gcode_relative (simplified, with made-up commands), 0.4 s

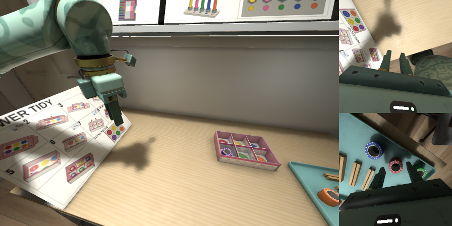R 409 -664 847, 1 0 -100, -74 -67 0, 58. L 440 213 1056, 1 -1 -100, -56 -83 0, 24. Base. Camera 225 18 1237, 82 17 -55, 21 -98 0

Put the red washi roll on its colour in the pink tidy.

T1 G91 G1 X-0.3 Y-0.3 Z-7.6
